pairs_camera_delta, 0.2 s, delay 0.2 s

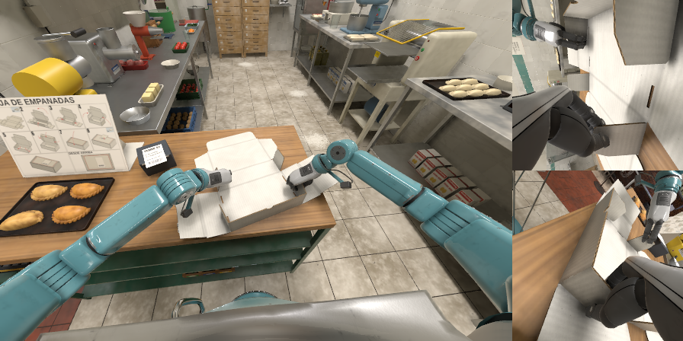R 156 68 649, 7 50 86, -99 11 1, 0, tips 13 38 124, 17 50 123, 1 51 125. L -135 22 627, -24 -7 97, -96 18 -22, 0, tips 13 -39 124, 22 -49 125, 5 -52 124. Base. Camera 559, 0 -65 -76

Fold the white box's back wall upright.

R: position x=+1 y=+2 z=+3 rotation rx=+0.0 ry=+0.2 rz=+0.1 thumb thumb_x=+4 thumb_y=+30 thumb_z=-14 index index_x=+2 index_y=-13 index_z=-6 middle middle_x=+4 middle_y=-12 middle_z=-7 | L: position x=+7 y=+41 z=+0 rotation rx=+3.5 ry=-0.5 rz=+0.5 thumb thumb_x=+6 thumb_y=-31 thumb_z=-14 index index_x=-4 index_y=+21 index_z=-10 middle middle_x=+0 middle_y=+8 middle_z=-5 | base forward=+0 left=+0 turn_left=+0.0
